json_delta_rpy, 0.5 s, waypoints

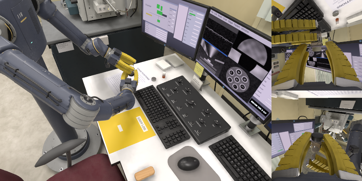R 580 4 899, 17 99 0, -99 17 0, 33. L 591 -1 944, 84 -15 -51, 17 98 -1, 56. Camera 565 -848 1616, 3 69 -72, 100 -5 0

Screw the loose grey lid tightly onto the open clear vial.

{"right": {"position": {"x": 0.1, "y": -0.1, "z": 0.1}, "grip": 0.00}, "left": {"position": {"x": 4.3, "y": 3.1, "z": 53.9}, "rotation": {"roll": 0.1, "pitch": 2.5, "yaw": 1.0}, "grip": 0.50}}
